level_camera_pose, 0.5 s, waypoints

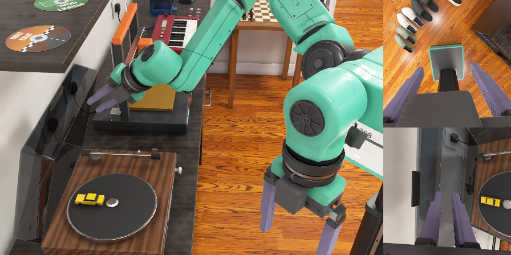R -221 546 820, -70 65 30, 66 75 -7, 16. L 141 477 370, 0 100 0, -66 0 75, 80. Camera 907, 0 60 80, 100 0 0
R445637455430565530566575493016 L535619342500600500434500575080

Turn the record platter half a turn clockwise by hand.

R450666459435574518573567489016 L535620343
